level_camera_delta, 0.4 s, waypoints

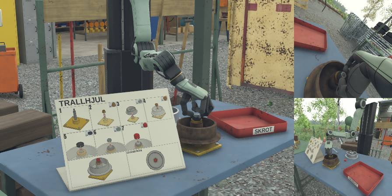R 200 488 1554, 4 100 0, 97 -4 -25, 12, tips 22 34 128, 23 78 130, 8 52 84, -13 51 73. Base. Camera 614, 0 25 97, 100 0 0

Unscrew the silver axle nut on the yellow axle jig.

R498501500499562501500t500500500i500501501m500501505r500497506 B500500500
